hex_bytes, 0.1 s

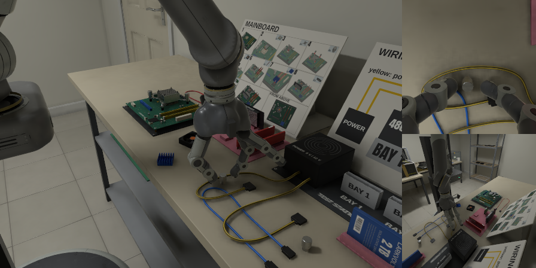R 42 401 569, 6 100 2, 96 -6 29, 30, tips 0 -28 175, 30 123 159, 0 26 178, -30 124 157. Camera 434, -1 47 88, 100 2 0

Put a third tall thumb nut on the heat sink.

8047FB80E800800800EEE8008338008008008008007CD800800800800
